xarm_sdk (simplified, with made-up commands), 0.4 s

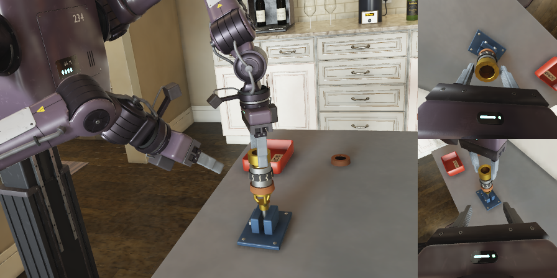R 445 -63 247, 33 67 -67, 90 -43 0, 72. L 514 82 198, 0 0 -100, -48 88 0, 60. Base. Camera 786 -729 582, -41 84 -36, 91 39 -13
right.set_servo_cartesian([445.4, -63.4, 246.6, 179.7, -48.1, 64.5])
right.set_gripper_position(556)
left.set_servo_cartesian([514.2, 82.1, 197.6, 179.9, 0.0, -151.5])
left.set_gripper_position(467)
base.move(0.0, 0.0, 0.0)

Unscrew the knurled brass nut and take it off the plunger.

right.set_servo_cartesian([445.3, -63.5, 246.8, 179.7, -48.1, 64.4])
left.set_servo_cartesian([514.7, 82.3, 197.5, 179.9, -0.1, -151.5])
left.set_gripper_position(297)
base.move(0.1, 0.0, 0.0)
